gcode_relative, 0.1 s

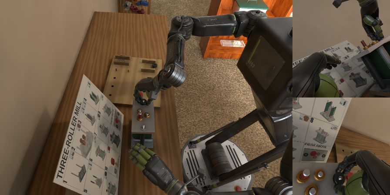R 550 -20 159, 1 0 -100, 73 -69 1, 21, tips 13 29 124, 24 65 125, 5 65 125, -10 43 56, -22 42 51. L 582 207 106, 44 -67 -60, -42 43 -80, 96, tips 15 12 123, 21 -106 124, 4 -106 125, -13 -107 122, -28 -104 102. Base. Camera 668 555 839, -14 -65 -74, -99 16 5

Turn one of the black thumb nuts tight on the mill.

T1 G91 G1 X-0.3 Y-0.2 Z0.2 A0.0 B0.0 C0.0 S21.9
T1 M100 (thumb) 1.0 -2.2 0.0
T1 M100 (index) 0.1 3.1 0.0
T1 M100 (middle) 0.0 3.1 0.0
T2 G91 G1 X-0.4 Y-0.3 Z0.3
